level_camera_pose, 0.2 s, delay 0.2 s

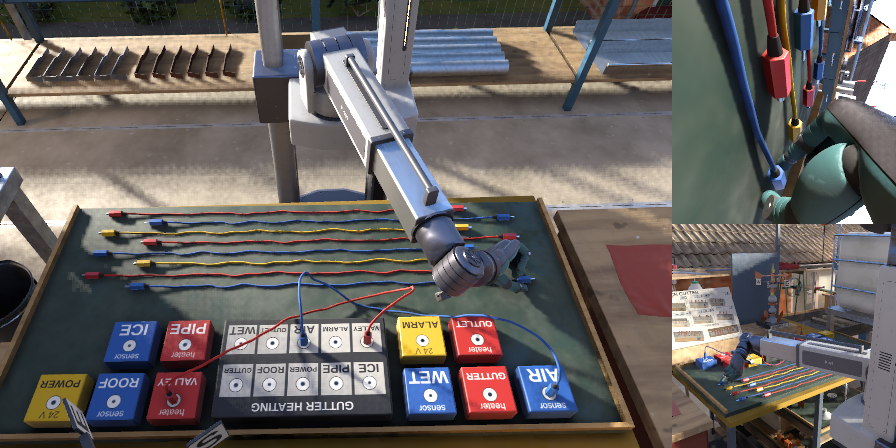R 377 820 539, 78 60 -18, 19 4 98, 8, tips 15 29 122, 15 66 123, 7 37 87, -9 31 79, -18 32 70. Base. Camera 849, 0 77 64, 100 0 0
R594705385578560482519504598008t500500500i500500500m500500500r500500500l500500500 B500500500

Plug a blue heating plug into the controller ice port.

R594706385578560482519504598000t501514495i502486497m500498496r500499496l502499496
